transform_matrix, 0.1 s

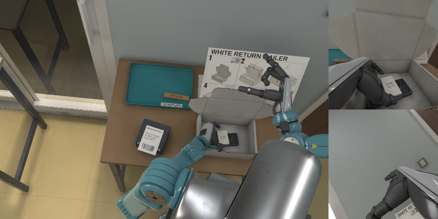R 419 126 1333, 27 96 -7, 93 -24 29, 72, tips 15 -12 123, 15 105 124, 6 44 75. L 419 115 861, 34 -62 -71, -87 -48 1, 48, tips 15 -4 125, 15 -89 125, 6 -43 73. Base. Camera -115 207 1997, 43 14 -89, 41 -91 6
right matrix: -0.266 0.925 0.270 0.419 0.143 -0.239 0.960 0.126 0.953 0.294 -0.069 1.333; gripper: 0.072; thumb: 0.015 -0.012 0.123; index: 0.015 0.105 0.124; middle: 0.006 0.044 0.075
left matrix: 0.349 -0.875 0.337 0.419 -0.614 -0.485 -0.623 0.115 0.708 0.010 -0.706 0.861; gripper: 0.048; thumb: 0.015 -0.004 0.125; index: 0.015 -0.089 0.125; middle: 0.006 -0.043 0.073
base: 0.000 0.000 0.000

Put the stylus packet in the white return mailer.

right matrix: -0.266 0.925 0.271 0.419 0.143 -0.240 0.960 0.126 0.953 0.294 -0.069 1.333; gripper: 0.071; index: 0.015 0.106 0.124
left matrix: 0.338 -0.879 0.337 0.403 -0.615 -0.477 -0.628 0.150 0.713 0.005 -0.701 0.888; gripper: 0.038; thumb: 0.015 -0.012 0.125; index: 0.015 -0.079 0.125; middle: 0.006 -0.044 0.074
